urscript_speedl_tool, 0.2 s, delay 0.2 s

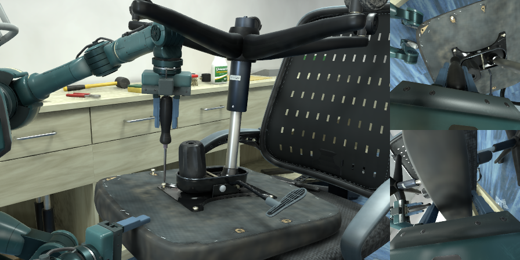R -108 379 686, 61 9 79, -8 100 -5, 73. L -70 181 881, -6 99 12, 100 5 2, 30. Camera 988, 0 22 98, 100 1 0

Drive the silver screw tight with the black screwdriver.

speedl(in_tool([0.000, 0.000, 0.000, 0.00, 0.00, 0.00]), a=5) # right
rq_move(110) # right
speedl(in_tool([0.003, 0.002, -0.002, 0.03, 0.02, -2.10]), a=5) # left
rq_move(255) # left
